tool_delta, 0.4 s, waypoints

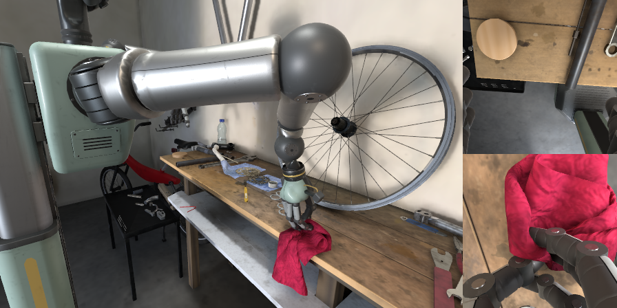R 209 376 601, 24 97 0, -86 22 -47, 0, tips 0 -3 142, 23 -4 143, 0 14 149, -23 -16 138. L -267 190 1275, 0 100 0, 59 0 -81, 126, tips 0 76 145, 23 -74 147, 0 -74 147, -23 -74 147. Camera 404, 0 27 96, 100 -1 0

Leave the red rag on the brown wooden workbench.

R461493501501499500500t500523483i500493496m500471488r500500500 L501500500500500500500
